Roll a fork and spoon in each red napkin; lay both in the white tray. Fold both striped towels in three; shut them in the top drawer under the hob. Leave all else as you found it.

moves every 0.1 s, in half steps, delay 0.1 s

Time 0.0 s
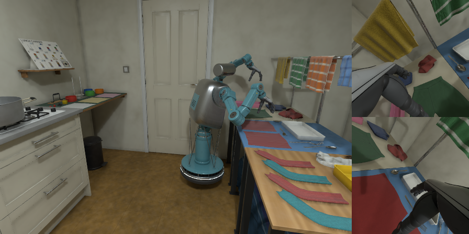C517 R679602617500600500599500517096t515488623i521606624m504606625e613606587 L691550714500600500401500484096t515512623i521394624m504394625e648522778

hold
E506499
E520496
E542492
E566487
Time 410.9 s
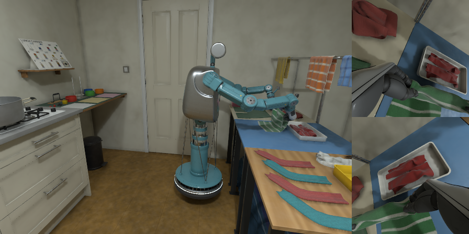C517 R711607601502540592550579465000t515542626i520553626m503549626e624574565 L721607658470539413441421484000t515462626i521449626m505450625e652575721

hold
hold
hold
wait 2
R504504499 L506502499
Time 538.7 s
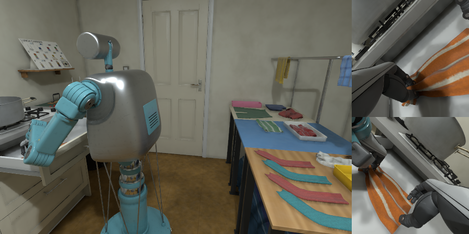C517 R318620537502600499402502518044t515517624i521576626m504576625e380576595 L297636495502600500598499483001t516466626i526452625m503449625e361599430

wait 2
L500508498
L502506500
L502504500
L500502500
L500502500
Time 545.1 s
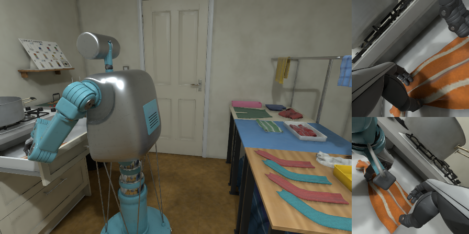C517 R318620537502600499402502518044t515517624i521576626m504576625e380576595 L297637503501600500598499483052t515487624i521419625m504420625e360598437

L508506498t500520498i500479498m500476499
L507508496t500509499i500491499m500480498
L505506497t500501500i500501500
L505504497t500497501i500505501
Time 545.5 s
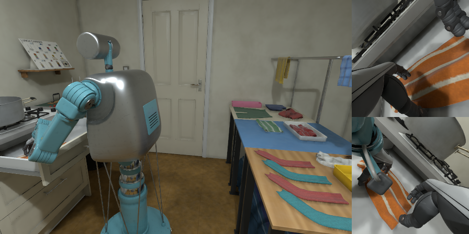C517 R318620537502600499402502518044t515517624i521576626m504576625e380576595 L299638503501600500598499483093t515505623i521399624m504396624e360599436

L506504499i500505501m500500501
L508504498i500505501m499503501
L507504496t500499500m499505501
L507504496i500505501m499507501
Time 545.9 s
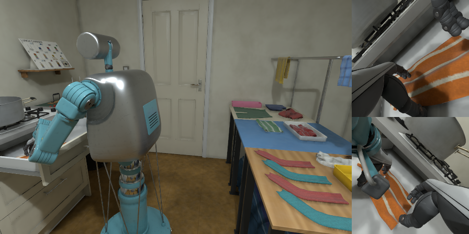C517 R318620537502600499402502518044t515517624i521576626m504576625e380576595 L300638503501600500598499483090t515503624i521402625m504394624e361599436

L507504496i500504501m500507501
L507504496m500507502
L507504496i500502501m500507502
L507506496m500506501
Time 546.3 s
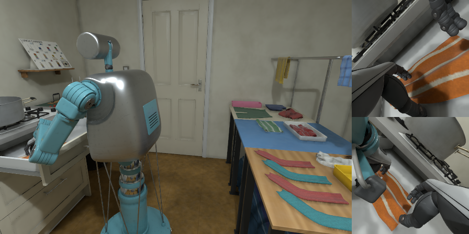C517 R318620537502600499402502518044t515517624i521576626m504576625e380576595 L301637503500600500598500483084t515502624i521406626m504400625e362600435

Lm500506500
L504506499i500499500m500505500
Lm500505501
hold
hold
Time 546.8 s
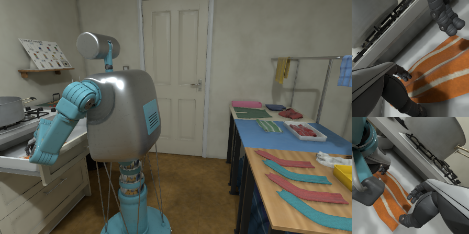C517 R318620537502600499402502518044t515517624i521576626m504576625e380576595 L301637503500600500598500483082t515502624i521406626m504405626e362600435

L502504498500500498500i500499499
L502502498500500500500i501498499
L502498498500500502500m500502500
L502494498501500504500i500499500
L500492498501500506500
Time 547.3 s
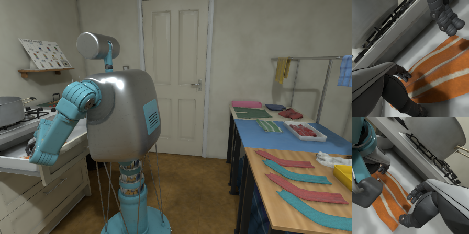C517 R318620537502600499402502518044t515517624i521576626m504576625e380576595 L302637502499600500598501483082t515502624i522404625m504407626e362600435

L498490500501500506500m500498499
L498492500501500506500m500497499
L498494498502500508500m500497500
L495496497502500508500
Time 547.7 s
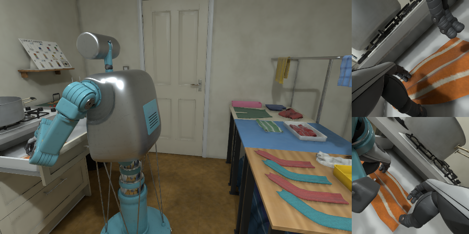C517 R318620537502600499402502518044t515517624i521576626m504576625e380576595 L301635502495600501598505483082t515502624i521404625m504406625e363601434

L496496499502500508500
L494498499499500506500
L490498500499500506500
L484500500
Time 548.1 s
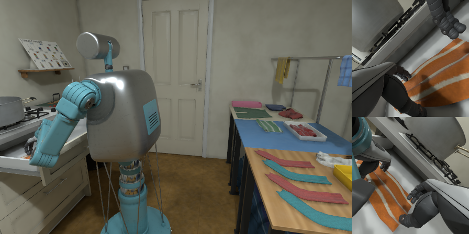C517 R318620537502600499402502518044t515517624i521576626m504576625e380576595 L300634502489599502598511483083t515502624i521404625m504404626e364601432

L482502500
L480502502
L480504504
L482506502
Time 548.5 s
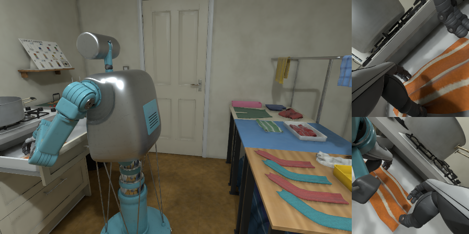C517 R318620537502600499402502518044t515517624i521576626m504576625e380576595 L296635502488599502598513483083t515502624i521404625m504404626e362600433

L486508503
L494508501
L498508500
hold
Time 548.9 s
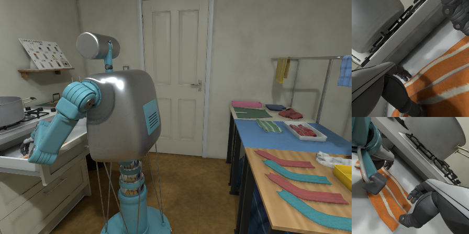C517 R318620537502600499402502518044t515517624i521576626m504576625e380576595 L293636503488599502598512483083t515503624i521404625m504404626e361600435

hold
hold
L504504499
L508504498e500500492
L511504495
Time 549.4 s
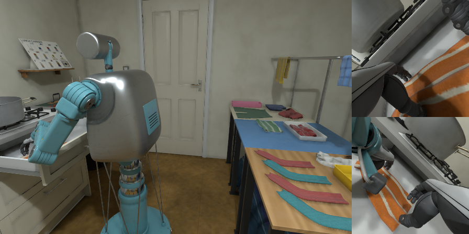C517 R318620537502600499402502518044t515517624i521576626m504576625e380576595 L293636503488599502598512483083t515503624i521404625m504404626e361600435

L515504493t500500501
L517504492
L517504494
L517506494
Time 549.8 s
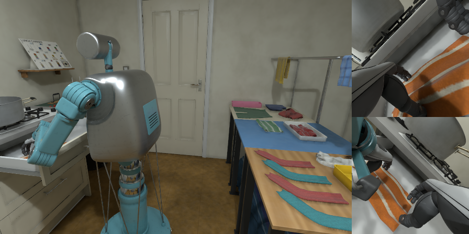C517 R318620537502600499402502518044t515517624i521576626m504576625e380576595 L296636502488599502598512483082t515501625i521404625m504404626e362600433

L517506494
L519506492t500502499
L519506492
L517506492t499503499
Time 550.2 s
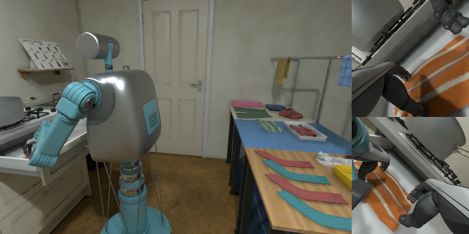C517 R318620537502600499402502518044t515517624i521576626m504576625e380576595 L299636501488599503598512483081t515500625i521404625m504404626e364601431

L517506494t499503499
L515506495t499503499
L511506495t500503499
hold
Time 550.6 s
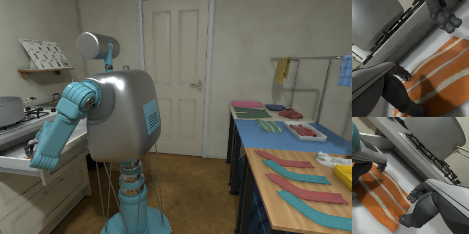C517 R318620537502600499402502518044t515517624i521576626m504576625e380576595 L303636500488599502598512483083t515502624i521404625m504404626e366602429

hold
hold
L502496498
L502484500t501502501
L504468499t501500501
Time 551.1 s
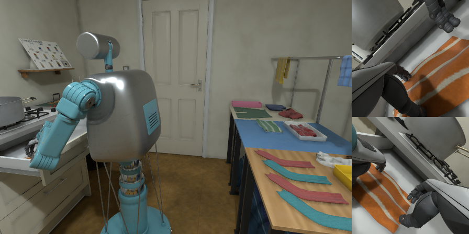C517 R318620537502600499402502518044t515517624i521576626m504576625e380576595 L303636499488599502598512483084t515503624i521404625m504404626e366602429

L506458499t500498501
L511458493
L516460490
L522464487e495494485
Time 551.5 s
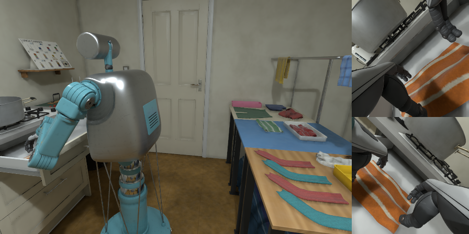C517 R318620537502600499402502518044t515517624i521576626m504576625e380576595 L305628499487599502598513483084t515503625i521404625m504404626e365602429

L523468485
L522474487
L516484490
L509492494
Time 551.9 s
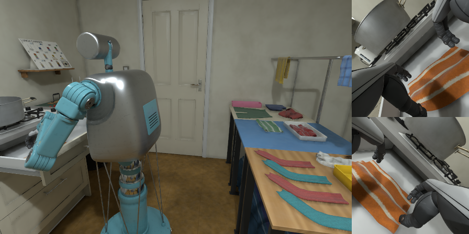C517 R318620537502600499402502518044t515517624i521576626m504576625e380576595 L309621496487599502598513483084t515503625i521404625m504404626e365601426

hold
hold
hold
L499506496
L496514493
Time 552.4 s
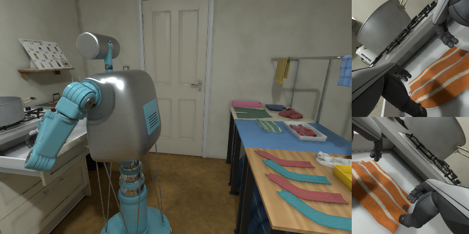C517 R318620537502600499402502518044t515517624i521576626m504576625e380576595 L310620495488599502598513483084t515503625i521404625m504404626e365601425

L493524487
L491528486
L489530486
L485530489
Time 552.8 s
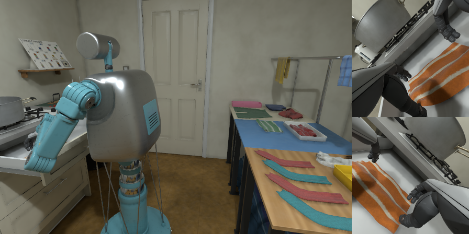C517 R318620537502600499402502518044t515517624i521576626m504576625e380576595 L309625493488599502598512483084t515503625i521404625m504404626e366601422

L482530492
L478530495
L477528497
L473522500
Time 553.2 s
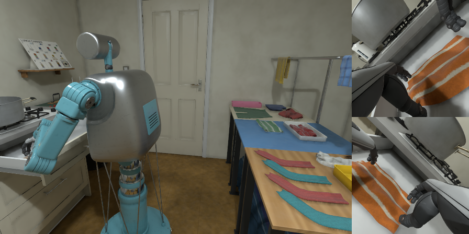C517 R318620537502600499402502518044t515517624i521576626m504576625e380576595 L305631491488599502598512483084t515503625i521404625m504404626e367602421

L470516505
L469512507
L479512505
L490512500
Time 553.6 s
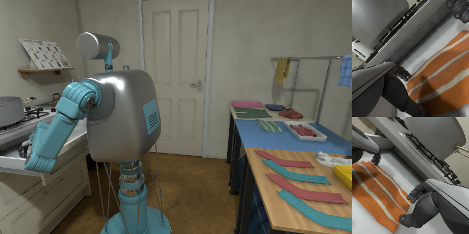C517 R318620537502600500402502518044t515517624i521576626m504576625e380576595 L299635492488599502598512483084t515503625i521404625m504404626e366601423

L498508500
hold
Lt500495501i500503501m500501500
Lt501491501i500506501m500503500
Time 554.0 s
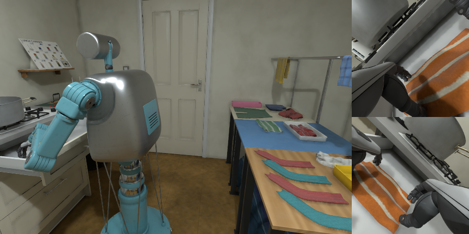C517 R318620537502600499402502518044t515517624i521576626m504576625e380576595 L298636492488599502598512483084t514503625i521404625m504404626e365601424

Lt501489501i500507501
L502506498m500503500
L503506497m500502500
L507506496t500498500i500500499
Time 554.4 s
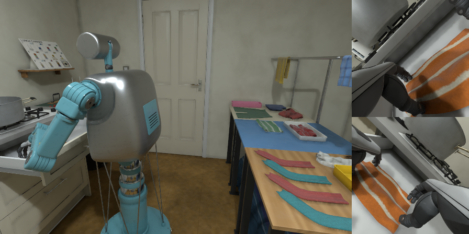C517 R318620537502600499402502518044t515517624i521576626m504576625e380576595 L298636492488599502598512483072t515496625i521411627m504407626e365601424

L511506495t501500500i500499499
L515506495t500509499i500493499m500496500
L520506496t500511499
L518506496t500512499
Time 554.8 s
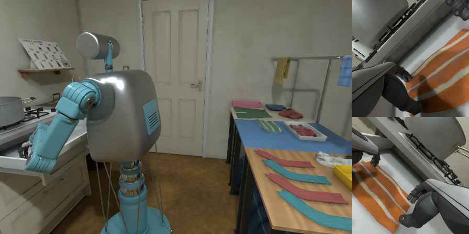C517 R318620537502600499402502518044t515517624i521576626m504576625e380576595 L300636491488599502598512483075t515496625i521408626m504406626e367601423

Lt500509499
Lt501506499i500499500
L500500500500500500500t501503499
hold
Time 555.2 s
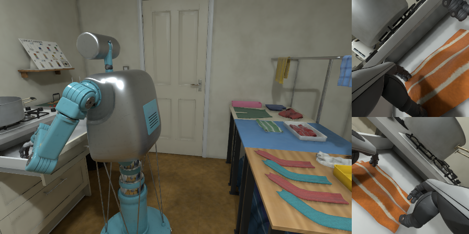C517 R318620537502600499402502518044t515517624i521576626m504576625e380576595 L302636491488599502598512483087t515506624i521404625m504404626e368602422

Lt501500499
Lt500497500
Lt500496501
hold
hold
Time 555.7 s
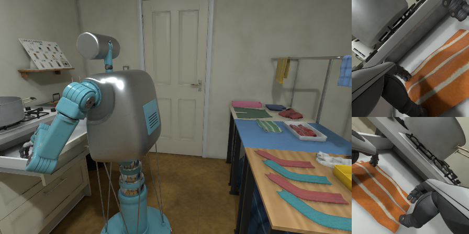C517 R318620537502600499402502518044t515517624i521576626m504576625e380576595 L302636491488599503598512483085t515504624i521404625m504404626e368602422

L504496499t500498500
L507488496
L511476495
L512466497
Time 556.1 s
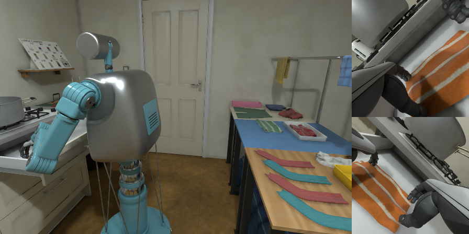C517 R318620537502600499402502518044t515517624i521576626m504576625e380576595 L303634491488599502598512483083t516502624i521404625m504404626e368602422

L511458502
L505454505
L504454509
L503456512
